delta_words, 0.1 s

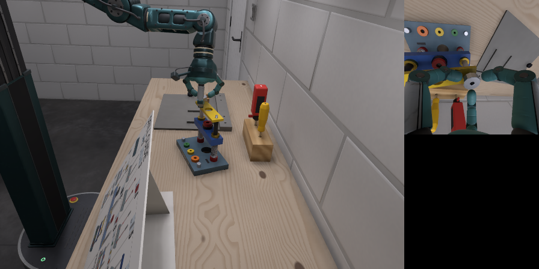R 14 360 853, 3 95 30, 10 -30 95, 40, tips 0 -28 136, 25 14 136, -25 14 137. Base. Camera 547, 2 51 86, 100 -4 0

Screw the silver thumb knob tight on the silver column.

R left 2 away 1 ccw 29 open 1t500500500i500501500m499501500 B500500500
